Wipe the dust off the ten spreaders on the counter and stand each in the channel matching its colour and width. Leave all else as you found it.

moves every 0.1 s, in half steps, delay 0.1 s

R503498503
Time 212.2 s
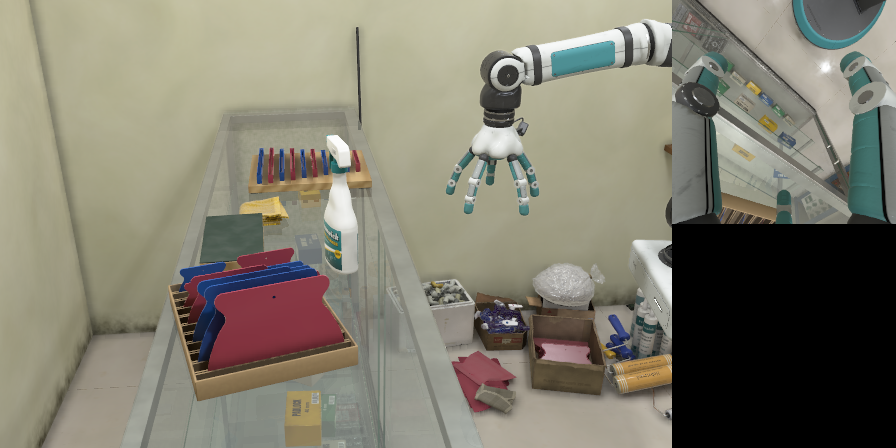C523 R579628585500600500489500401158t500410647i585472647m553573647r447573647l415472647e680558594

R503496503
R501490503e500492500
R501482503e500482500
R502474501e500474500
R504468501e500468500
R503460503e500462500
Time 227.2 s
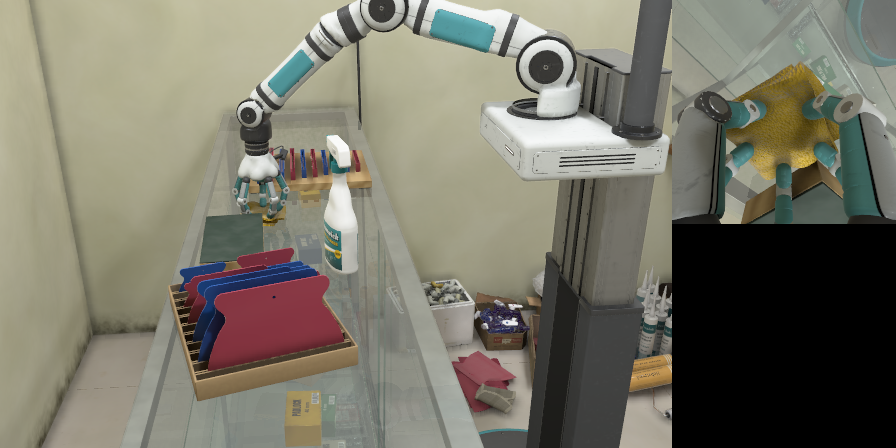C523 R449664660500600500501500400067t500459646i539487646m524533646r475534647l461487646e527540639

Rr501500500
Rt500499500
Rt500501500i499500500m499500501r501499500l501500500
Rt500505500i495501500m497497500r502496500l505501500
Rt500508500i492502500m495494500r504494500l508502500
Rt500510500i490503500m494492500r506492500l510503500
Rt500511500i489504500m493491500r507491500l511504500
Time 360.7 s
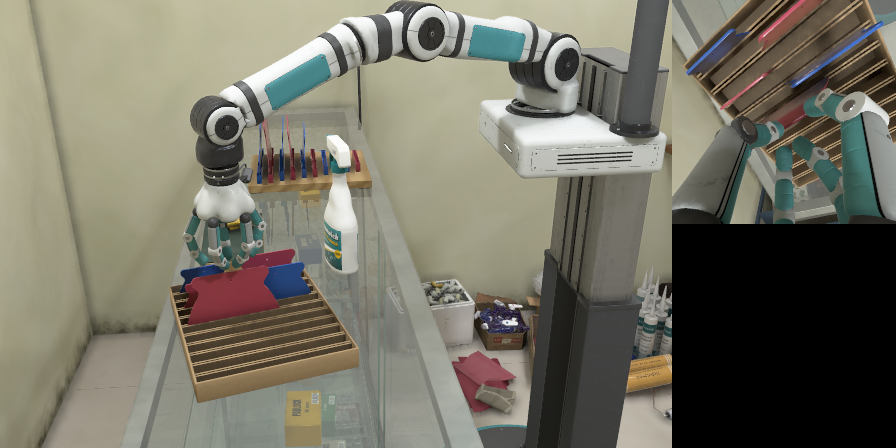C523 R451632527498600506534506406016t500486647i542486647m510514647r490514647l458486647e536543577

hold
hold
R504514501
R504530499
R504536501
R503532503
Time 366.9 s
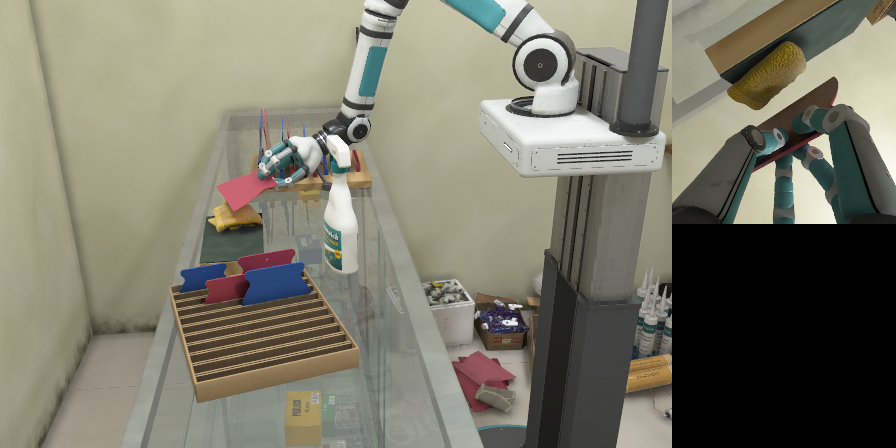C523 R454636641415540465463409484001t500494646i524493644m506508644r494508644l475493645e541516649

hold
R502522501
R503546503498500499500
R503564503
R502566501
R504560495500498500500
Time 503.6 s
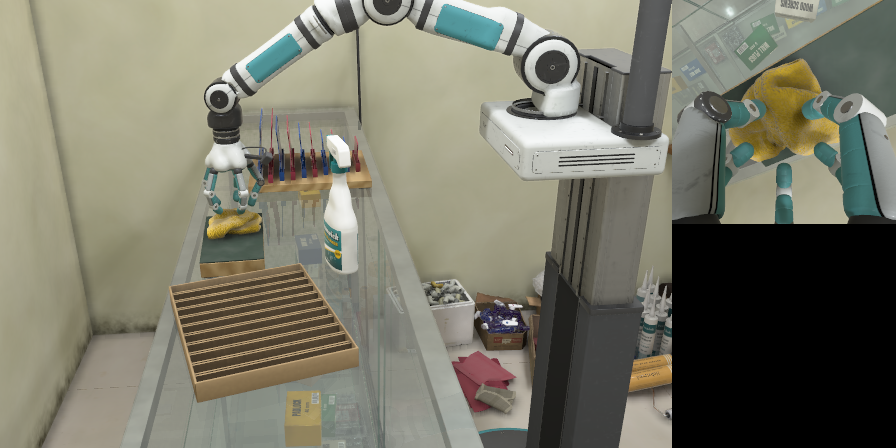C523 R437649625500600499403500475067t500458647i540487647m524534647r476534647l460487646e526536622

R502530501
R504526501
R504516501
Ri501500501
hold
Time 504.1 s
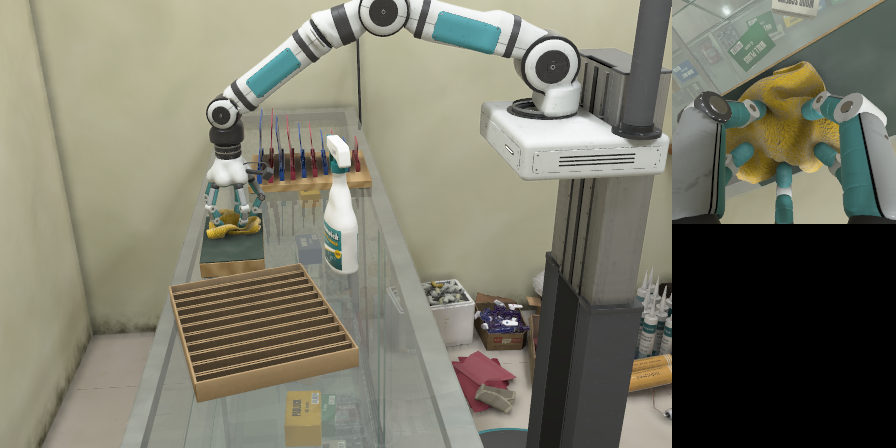C523 R437654625499600499403499475067t500459646i539487646m524533646r476534647l460487646e525539622

Ri502500501m501501501
Rt500501500i500500501m500500501r501498500l501500500
Rt500505500i497502501m497497500r503496500l505501500
Rt500508500i493503501m495494500r505493500l508503500
Rt500510500i490504500m494491500r506492500l510503500
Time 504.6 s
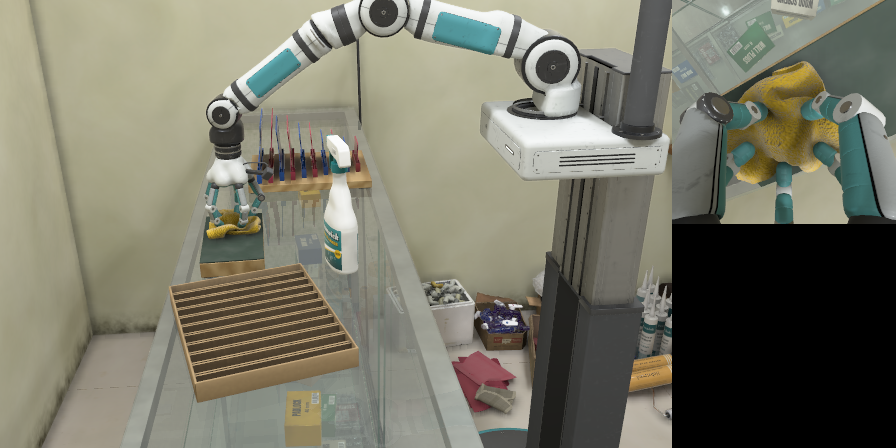C523 R437655625500600498403499475059t500463646i537487646m523532647r478530647l464488647e525539622

Rt500510500i499501500m493490500r507491500l511504500
Rt500511500i502501500m493489500r507490500l511504500
Rt500504499i493504498m496493497r503495498l505502498
Rt500513494i477509492m487482490r511485491l517506491
Rt500521488i464513483m480473481r517477482l527509482
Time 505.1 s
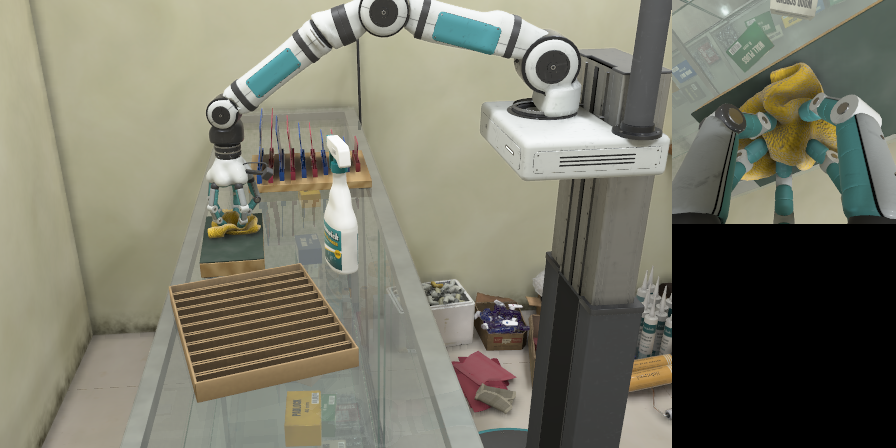C523 R437655625500600498403499475032t500476645i532489645m516522645r487518644l479493644e525539622

Rt500521488i465512481m481474481r517477481l527509482
Ri473509484m485481485r514482485l521507486
Rt500515491i474509485m486481486
Rr513482486
hold
Rl521508486
Rt500516491r514482485
hold
Ri474509484m485481485
Rt500516490i473509484m485480485r514481484
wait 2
Ri474509484r514481485
R503500505t500516491m486481485r514482485
R503484505l521508486
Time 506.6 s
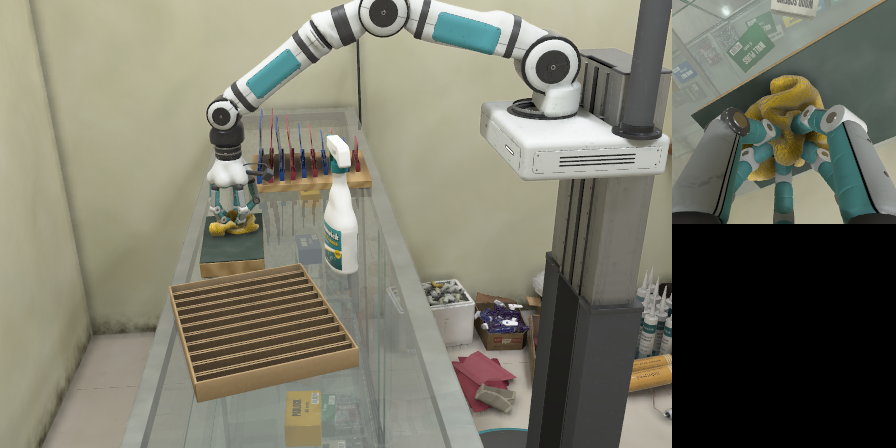C523 R437655625500600499403499475018t500483643i522493644m511515643r491512642l486495642e525539622

R504464508i475508485m486481486
R511448526t500515491m486482486r513482486l520507487
R517446547i477508486m487482487r513483487l519507487
R525458575498500499500t500514492i478508487m488483488r512484488l518507488
R529472593t500513493i479507489m488484489r511485489l517506490
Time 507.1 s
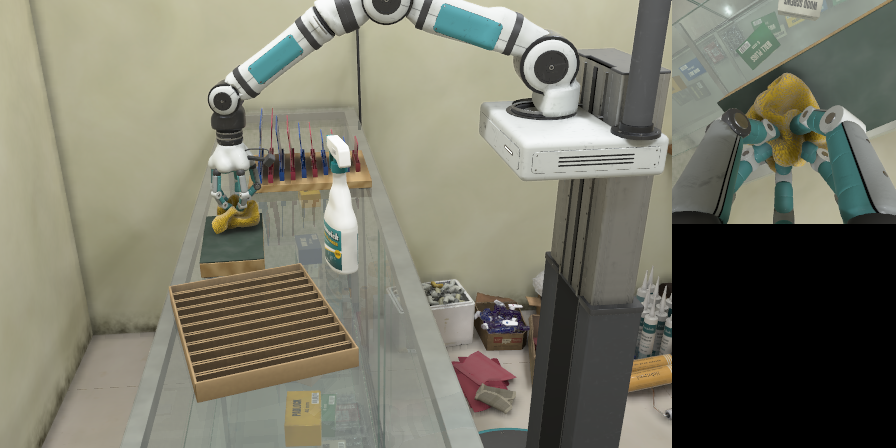C523 R439645632499600499403499475018t500483644i522493644m511515643r491512643l486495642e528530626

R531482602498500499500t500512493i480507489m488485489l516506490
R531490602t500512493m489485490r511486490l516506490
R534508599t500511494i482506490m490486491r510487491l514506492
R533528588502500501500i483506491m490487492r509488492l513505493
R525546560504500499500t500510495i484506492m491488492r509489492l512505493
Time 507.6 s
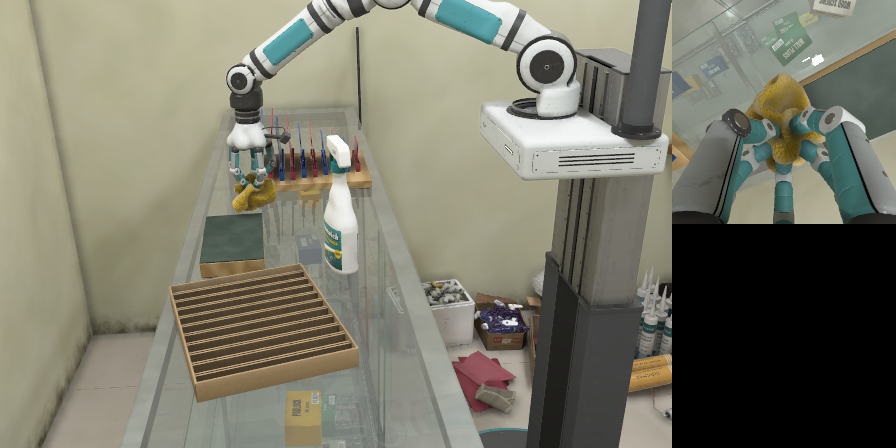C523 R447644658500600498403499475019t500482645i522492645m512515644r490513644l485494643e532528639

R514554534t500509495i485506492m491489493r508489493l512505493
R507556513t500509496i486505493m492490494r508490494l511504495
R503552503t500508496i487505493m493491494r507491494l509504495
R504546499i487505494m493491495r506492495l509504495
R504536499t500507497i489504495m494492496r506493496l508503496
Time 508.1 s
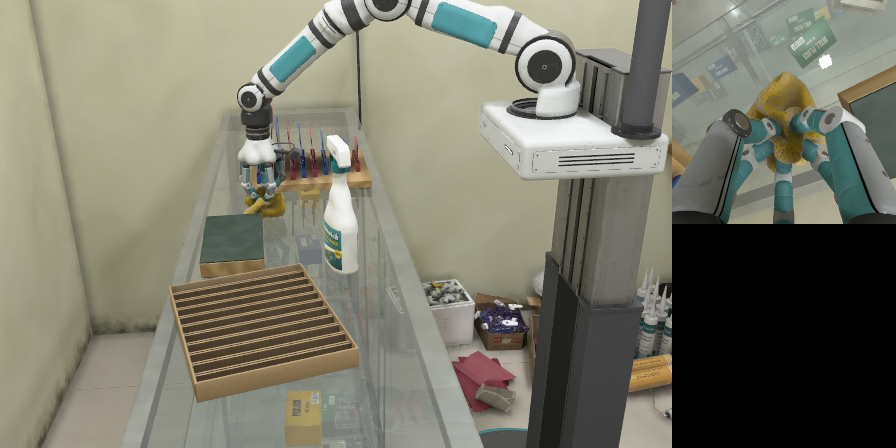C523 R449658665500600499403500475020t500482645i522492645m512516645r490513644l485494644e529536642

R502518501t500506497i490504496m495493496r505494496l506503497
Rt500505498i491503496m495494497r504495497l505503498
Rt500504498i492503497m496495498r503496498l504502498
R503498499i493503497m497496498r503497498l503502498
Rt500503499i494502498m497497498r502497499l502501499
Rt500502499i495502498m498498499r502498499l501501500
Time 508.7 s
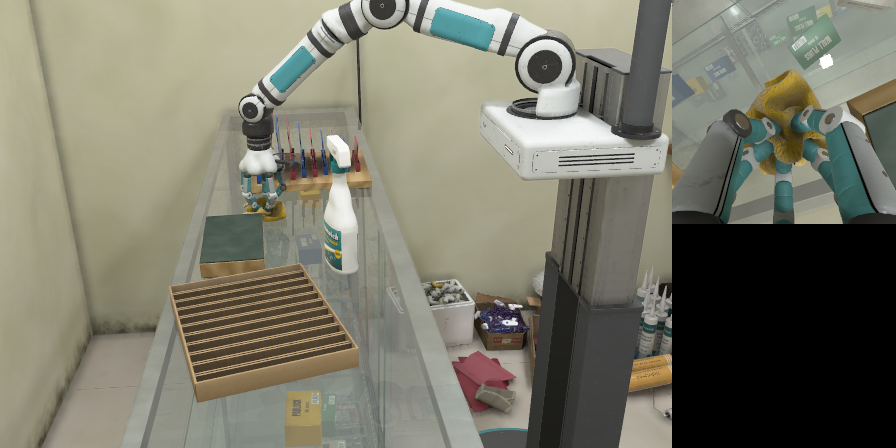C523 R449662665500600500403500475022t500481646i523492646m512517646r489514645l483494645e528538642

R503498499i496502498r501499499l501501500
R503498497t500501500i497501499m499498500l500501500
Rr501499500
Ri498501499m500499499r501499500
hold
Rm499498499
Rt500492498i506498499m504505499r497505499l494498499
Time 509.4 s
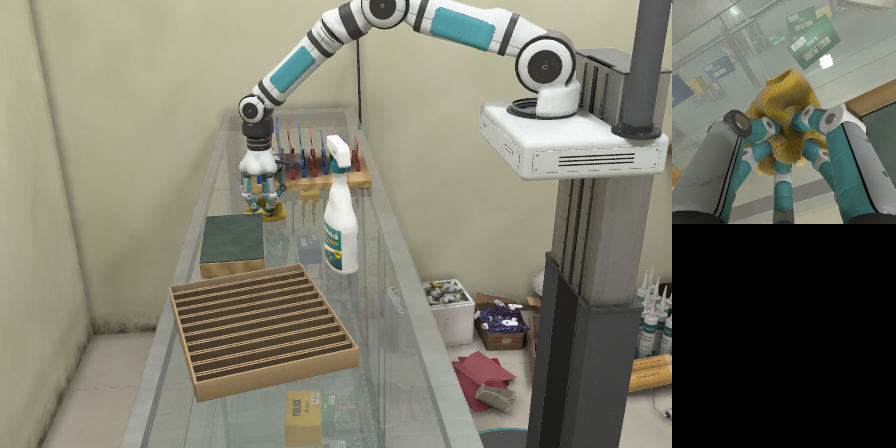C523 R450662664500600500403500475025t500480647i525492647m513519646r488515647l482494646e528538641

hold
Rt500490499i506498499m504505499r497505499l494498499
Rt500485501i508497500m505506500r497505499l493498500
Rt500484502i509497501m505507501r496506500l492498501
Rt500483501i510497501m506508501r495507501l491497501
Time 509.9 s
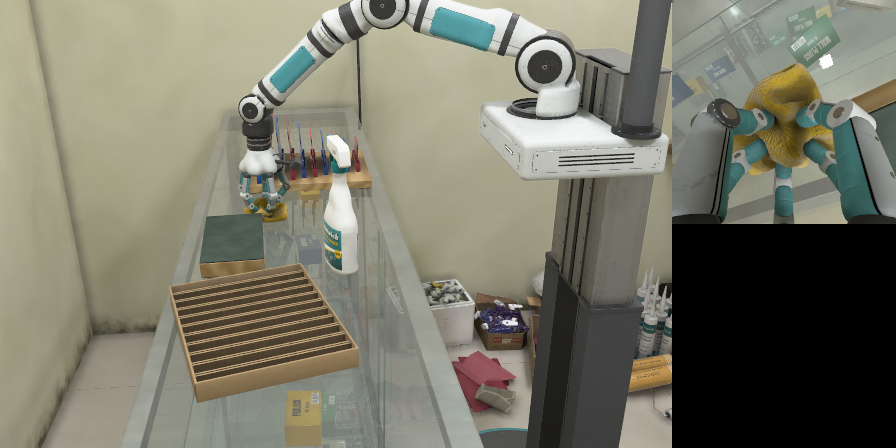C523 R450662664500600500403500475047t500464646i533489646m519526646r484521645l474491645e528538641

Ri510497500m506508500r494508501l491497501
Ri509497500m506508500r494508501l491497501
Rm506508500r494508501l490497501
Rr494508500l490497500
Rr494508500l492497500
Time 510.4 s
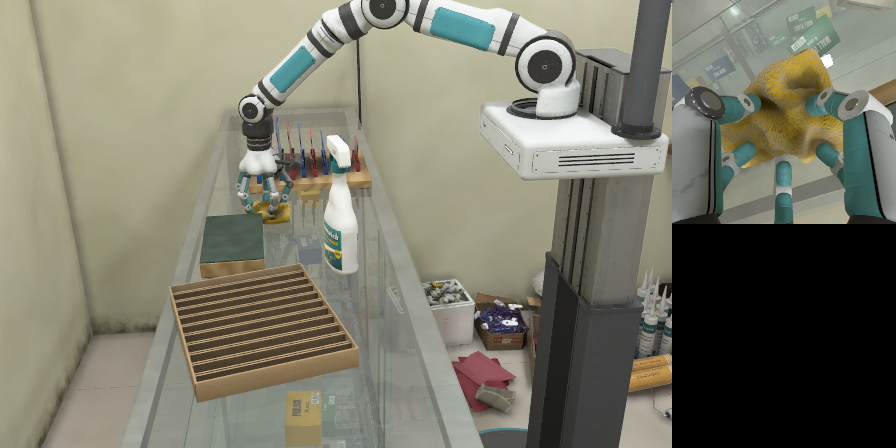C523 R450662664500600500403500475075t500451647i545486646m527537646r476533646l460487647e528538642

hold
Rr498503500
R502486501
R502464501
R506436500
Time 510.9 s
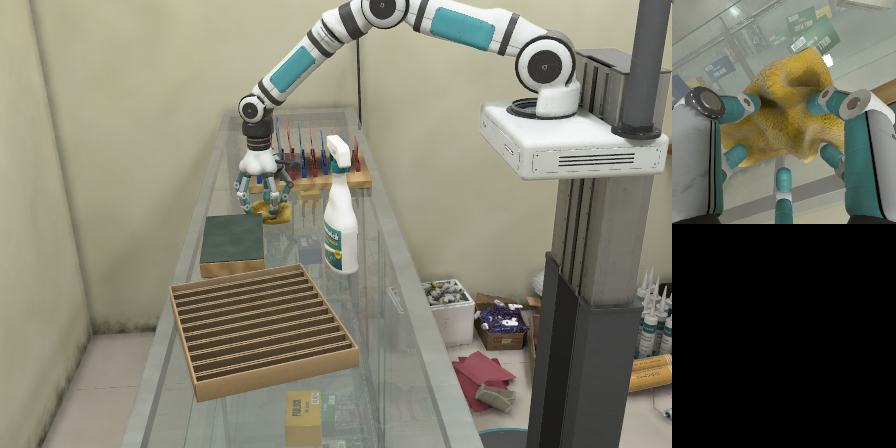C523 R449660664500600500403500475082t500451647i546485646m529539646r471539646l454485646e529536641

R515414500
R521400500
R527394502
R529394503
R529398503
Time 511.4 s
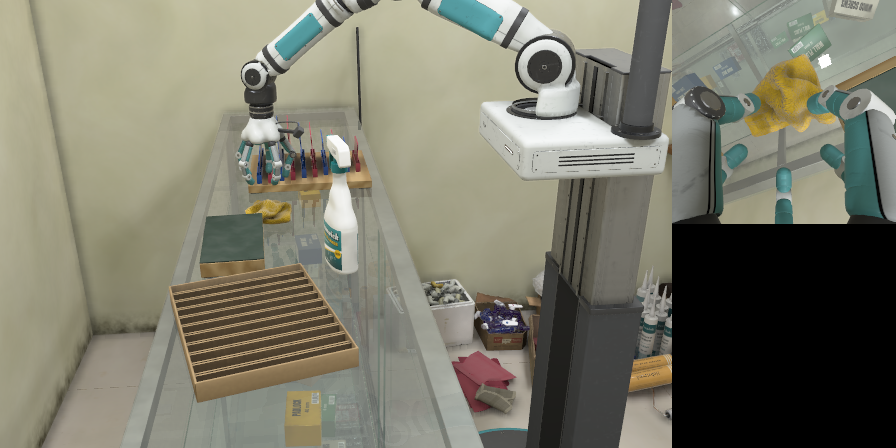C523 R454636665499600500403499475082t500451647i546485646m529539646r471539646l454485646e538517639

R525414502
R519438500
R513464500
R506484500
hold
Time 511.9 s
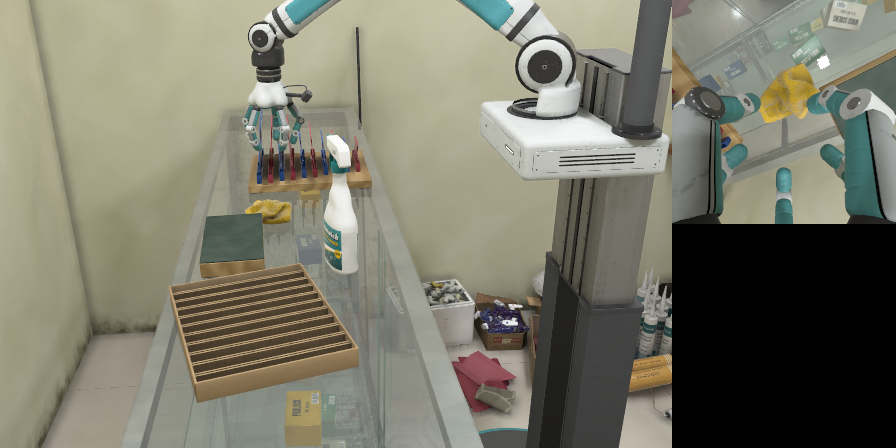C523 R458620665500600500403500475082t500451647i546485646m529539646r471539646l454485646e545509638

hold
hold
R502498501
hold
hold
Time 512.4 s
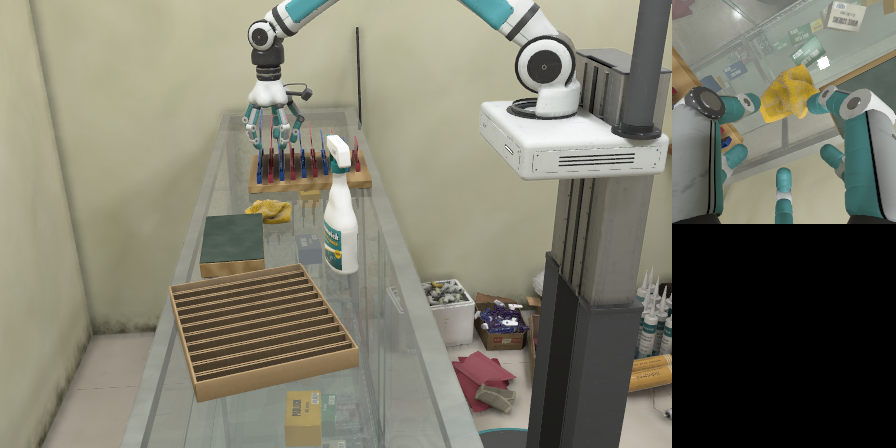C523 R458620665500600500403500475082t500451647i546485646m529539646r471539646l454485646e544509638

hold
hold
hold
hold
hold
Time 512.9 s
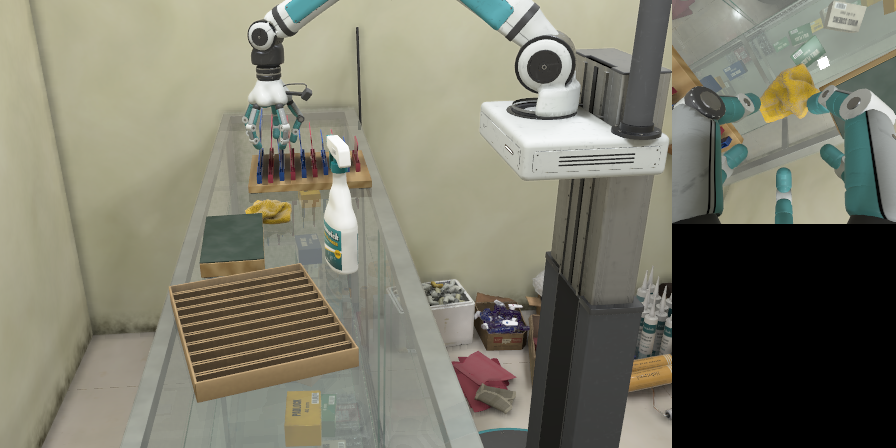C523 R458620665500600500403500475082t500451647i546485646m529539646r471539646l454485646e544509638

done
